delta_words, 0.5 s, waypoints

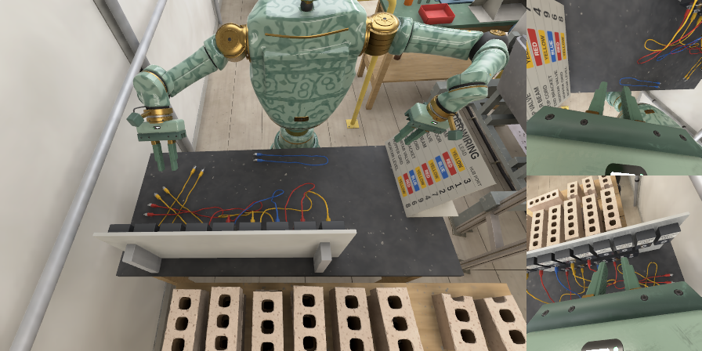R -300 565 374, 0 74 -67, -100 1 1, 26. L 390 656 499, -34 94 2, -94 -34 6, 26. Base. Camera 969, -6 86 51, 100 7 0

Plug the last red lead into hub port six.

R left 1 down 1 near 1 tipaway 0 L left 1 near 1 tipaway 0 B501388500
